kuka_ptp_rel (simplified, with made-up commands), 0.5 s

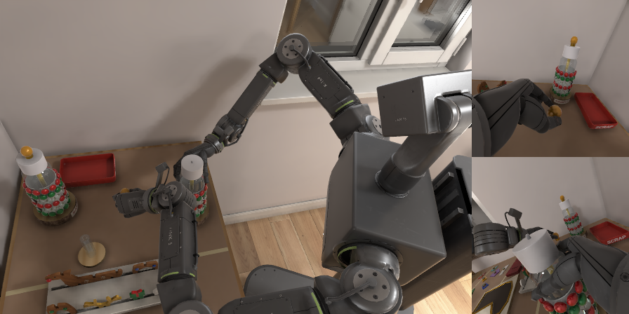R joints -66 139 29 110 -101 -33 -92, 488 -61 187, -23 91 -34, 97 25 1, 66, tips 12 -2 106, 17 76 106, 4 77 106, -10 78 102, -24 89 84. L joints 72 29 -85 98 18 -70 140, 643 38 166, 51 -54 -67, -73 -68 0, 10, tips 13 -23 104, 13 -53 105, 6 -38 52, -9 -36 47, -19 -35 43. Torso joints 676. Base. Camera 322 464 915, 7 -66 -74, -96 -26 14

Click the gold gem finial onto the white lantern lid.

R: PTP_REL {A1 -0.16, A2 0.04, A3 0.02, A4 -0.10, A5 0.00, A6 -0.07, A7 -0.05}
R: GRIP(51.3)
L: PTP_REL {A1 7.95, A2 3.73, A3 3.50, A4 13.50, A5 14.49, A6 1.90, A7 -10.72}
L: GRIP(0.0)
SET_torso({t1 0.8})
